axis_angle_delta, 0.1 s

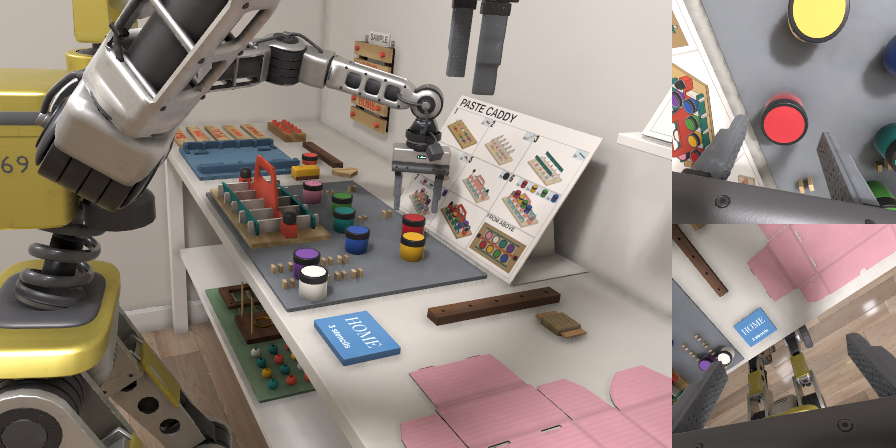R 420 -200 408, 0 0 -100, -19 -98 0, 110. L 571 276 81, 0 0 -100, -95 32 0, 65. Base. Camera 131 -798 487, 23 90 -37, 97 -23 6

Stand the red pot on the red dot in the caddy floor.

right position: 0.0 0.0 0.0
left position: 0.0 0.0 -0.3; rotation: 0.46 -0.66 -0.59 0.1
base: 0.0 0.0 0.0
